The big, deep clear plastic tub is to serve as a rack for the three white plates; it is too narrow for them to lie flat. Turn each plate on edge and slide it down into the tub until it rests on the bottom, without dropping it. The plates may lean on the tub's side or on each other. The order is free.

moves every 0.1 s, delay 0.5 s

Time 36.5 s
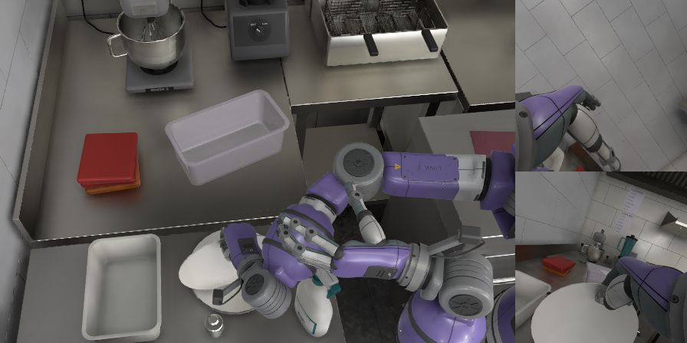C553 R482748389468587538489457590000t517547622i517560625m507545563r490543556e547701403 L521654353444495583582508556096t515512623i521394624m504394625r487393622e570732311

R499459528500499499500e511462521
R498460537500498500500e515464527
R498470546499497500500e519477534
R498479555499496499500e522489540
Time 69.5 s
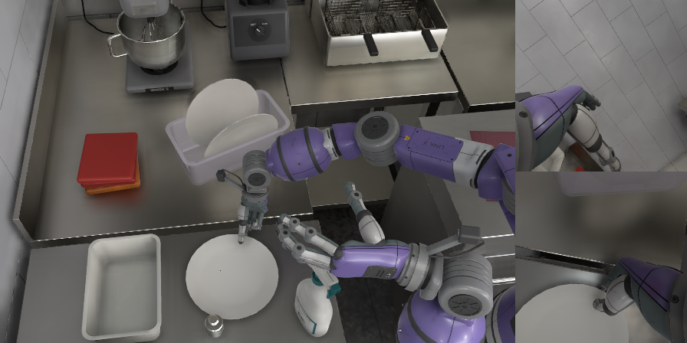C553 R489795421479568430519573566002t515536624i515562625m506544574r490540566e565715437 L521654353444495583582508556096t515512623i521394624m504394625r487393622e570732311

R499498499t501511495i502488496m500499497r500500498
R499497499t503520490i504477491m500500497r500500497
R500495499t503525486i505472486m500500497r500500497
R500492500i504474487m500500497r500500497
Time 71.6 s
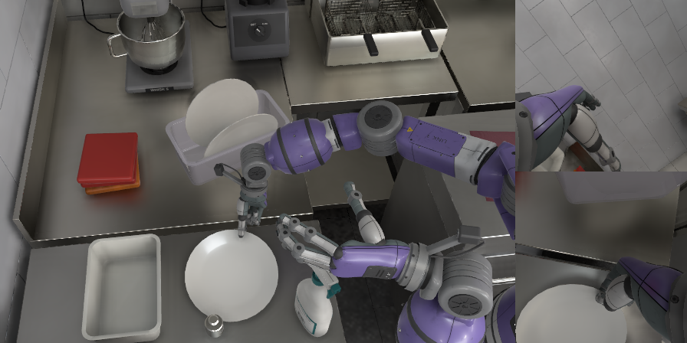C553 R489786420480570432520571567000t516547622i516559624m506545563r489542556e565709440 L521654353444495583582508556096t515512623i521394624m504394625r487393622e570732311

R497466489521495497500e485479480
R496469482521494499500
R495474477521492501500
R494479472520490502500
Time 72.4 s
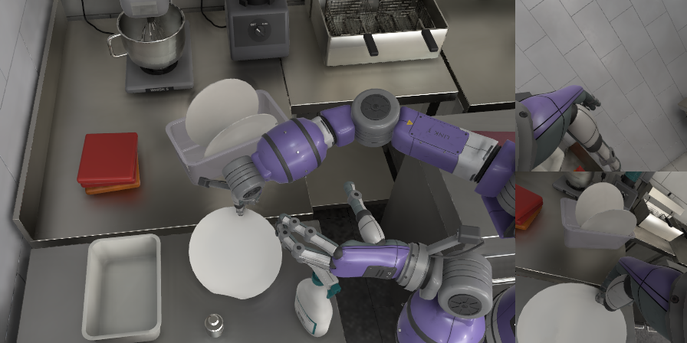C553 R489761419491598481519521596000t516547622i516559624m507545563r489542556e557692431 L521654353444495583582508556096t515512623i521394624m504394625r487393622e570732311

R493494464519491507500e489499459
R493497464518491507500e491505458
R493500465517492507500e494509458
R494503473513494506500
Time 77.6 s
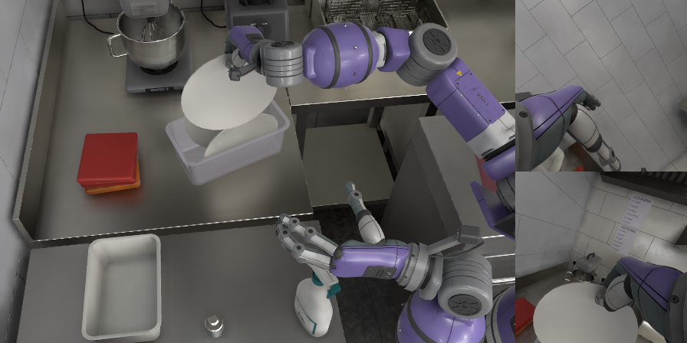C553 R484685468465588531477460588000t515545623i516558624m507545563r489543556e579666449 L521654353444495583582508556096t515512623i521394624m504394625r487393622e570732311

R498548503500496500500
R499537502500497500500
R500523501
R500510500
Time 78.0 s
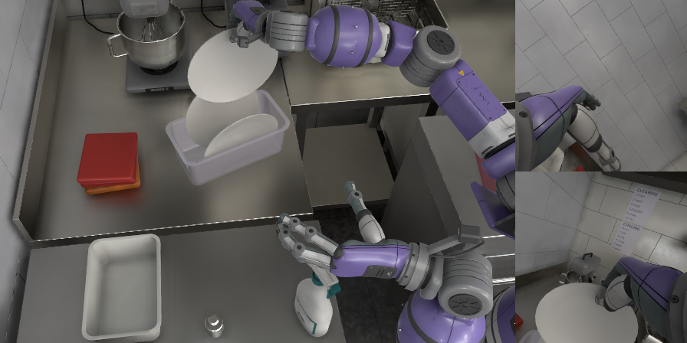C553 R485690490463589529472460588000t515545623i516558624m507545563r489543556e584673455 L521654353444495583582508556096t515512623i521394624m504394625r487393622e570732311

hold
hold
hold
hold
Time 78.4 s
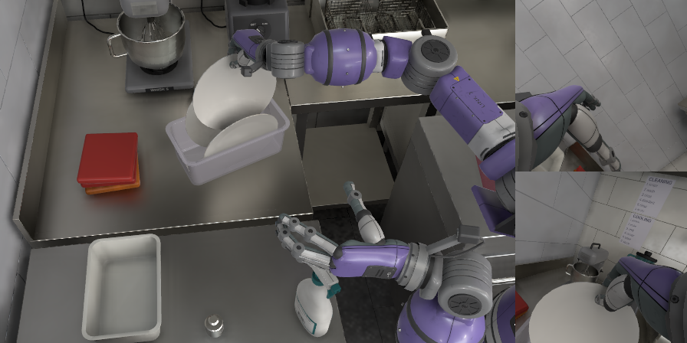C553 R484711492462589526467460586000t515545623i516558624m507545563r489543556e586681458 L521654353444495583582508556096t515512623i521394624m504394625r487393622e570732311

R500509501
R500521501
R501531502
R501535502
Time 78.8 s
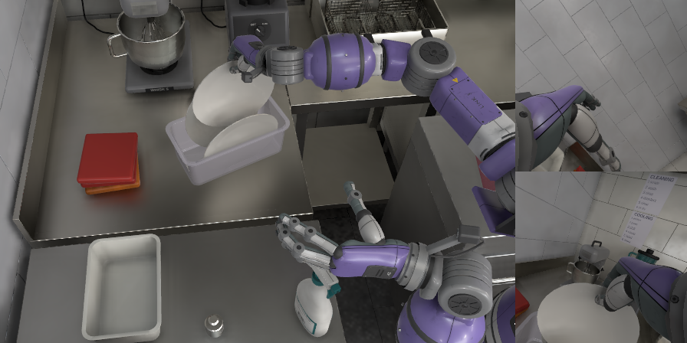C553 R483714492462589526467460586000t515545623i516558624m507545563r489543556e587682458 L521654353444495583582508556096t515512623i521394624m504394625r487393622e570732311

R501536500
R502533498t503513494
R502529496
R503527496
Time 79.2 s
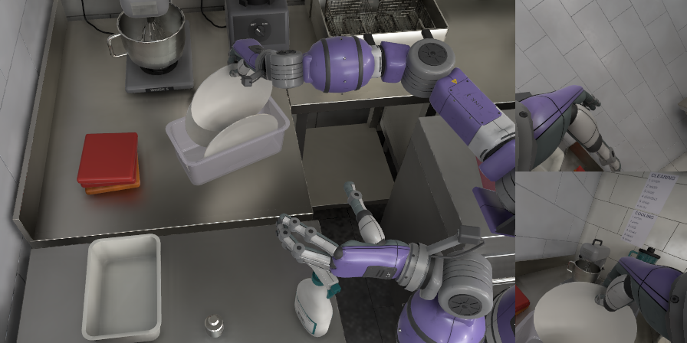C553 R483718493462589526467460586000t515545623i516558624m507545563r489543556e586683458 L521654353444495583582508556096t515512623i521394624m504394625r487393622e570732311

R503524495
R503519496
R502514497
R501511498
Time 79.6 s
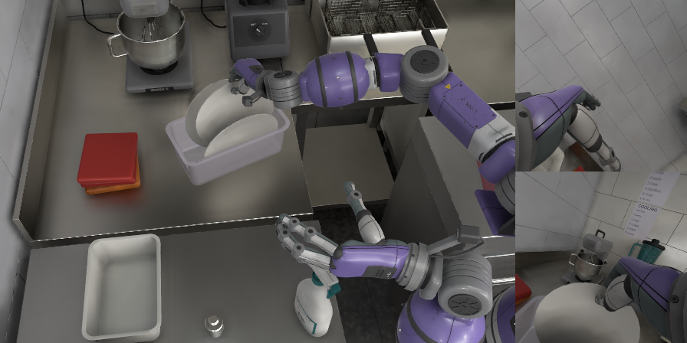C553 R484734493462589526467460586000t516545623i516558624m507545563r489543556e585688458 L521654353444495583582508556096t515512623i521394624m504394625r487393622e570732311

R501505499
hold
R501498500
hold
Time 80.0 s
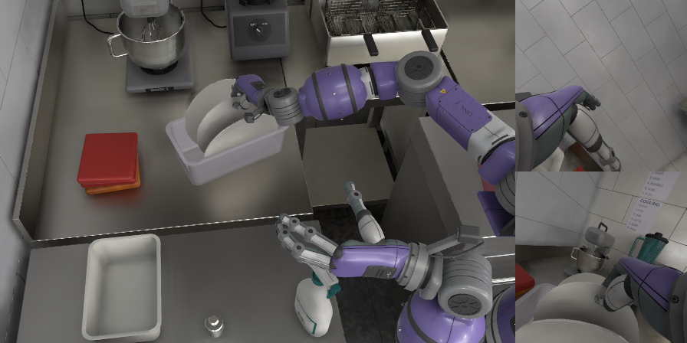C553 R484744491462589526467460586000t516545623i516558624m507545563r489543556e584691458 L521654353444495583582508556096t515512623i521394624m504394625r487393622e570732311

hold
hold
R500499500
R500501499
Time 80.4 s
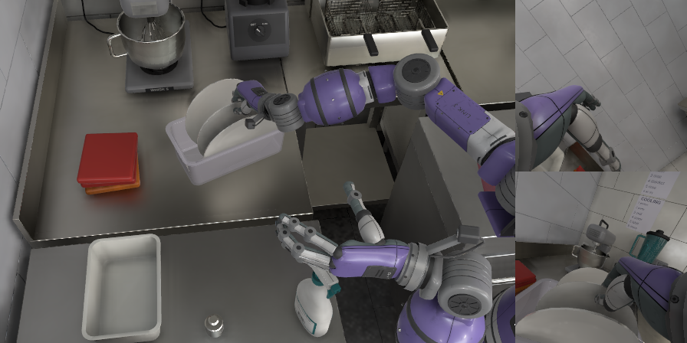C553 R485748491462589526467460585000t516545623i516558624m507545563r489543556e584692457 L521654353444495583582508556096t515512623i521394624m504394625r487393622e570732311

R500503499
R501504500
R501504500t501514494i502490497
R501498500
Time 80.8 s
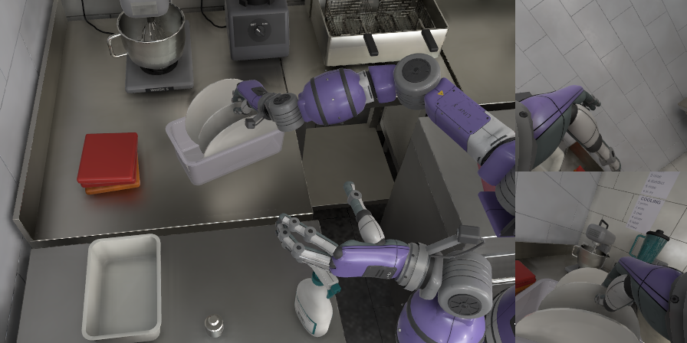C553 R485748491462589526467460586000t516545623i516558624m507545563r489543556e584692457 L521654353444495583582508556096t515512623i521394624m504394625r487393622e570732311

hold
hold
hold
hold
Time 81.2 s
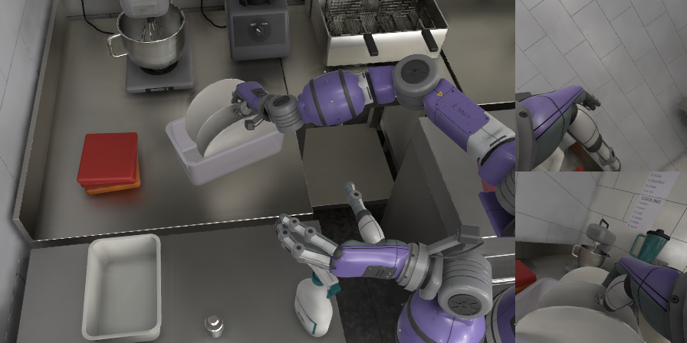C553 R484749491462589526467460586000t516545622i516558624m507545563r489543556e583692457 L521654353444495583582508556096t515512623i521394624m504394625r487393622e570732311

hold
R504500493
R507501487i501488496
R509501484
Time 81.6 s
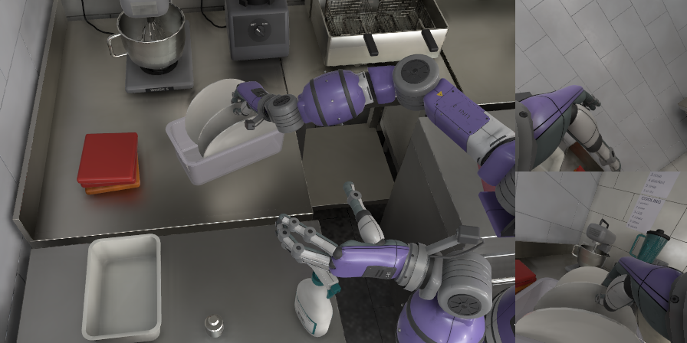C553 R485749491462589526467460586000t516546622i516559625m507545563r489543556e583692457 L521654353444495583582508556096t515512623i521394624m504394625r487393622e570732311

R508502485
R506502491
R502501497
hold
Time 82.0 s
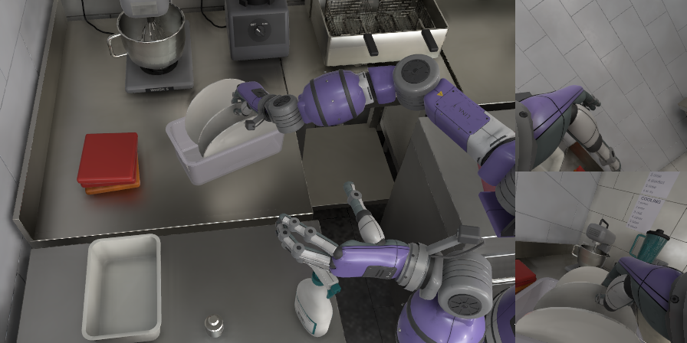C553 R485749490462589526467460586000t516546622i517559625m507545563r489543556e584692458 L521654353444495583582508556096t515512623i521394624m504394625r487393622e570732311

R500501500
hold
R500499500
hold
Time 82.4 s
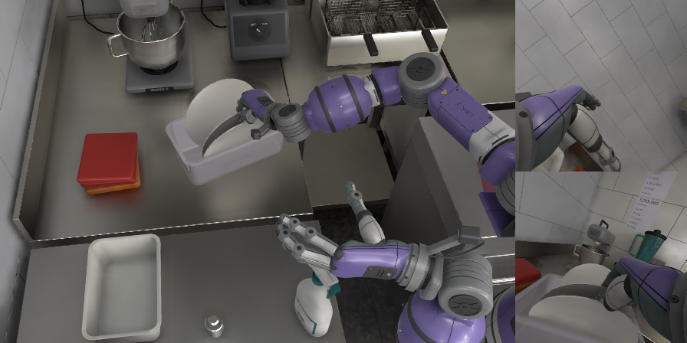C553 R488749484461588526467460585000t516546622i516559625m507545563r489543556e586692459 L521654353444495583582508556096t515512623i521394624m504394625r487393622e570732311

hold
hold
hold
hold
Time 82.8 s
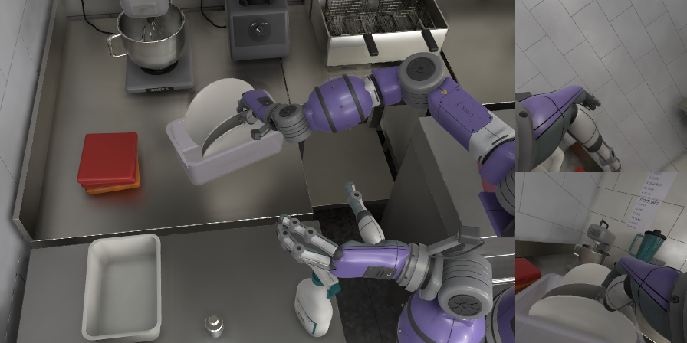C553 R488749484462588526467460585000t516546622i516559625m507545563r489543556e586692459 L521654353444495583582508556096t515512623i521394624m504394625r487393622e570732311

hold
hold
Rt502512495
R500501500t501506498i501494498
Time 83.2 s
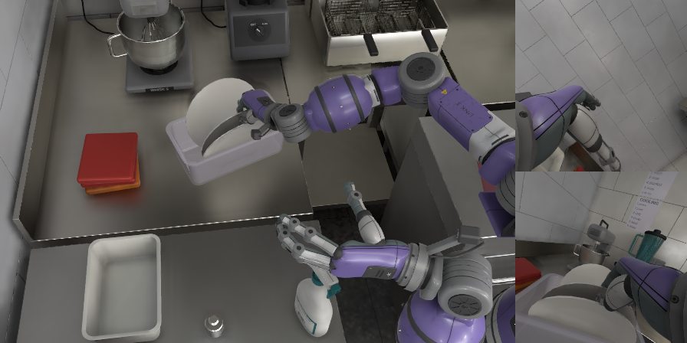C553 R488749484462589526467460586000t515546622i516559625m507545563r489543556e586692459 L521654353444495583582508556096t515512623i521394624m504394625r487393622e570732311

R500502501t500500499i500501500
Rt500499500
Rt500499500i500502500
Rt500498500i500502500
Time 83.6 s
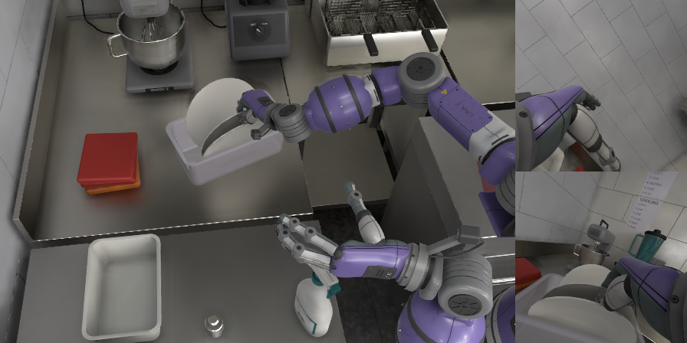C553 R488749484462589526467460585000t515546622i516559625m507545563r489543556e586692459 L521654353444495583582508556096t515512623i521394624m504394625r487393622e570732311

Rt500497500i500503500
Rt500498500
Rt500496500i499500500m500500502r500499502
Rt500496501i500498500
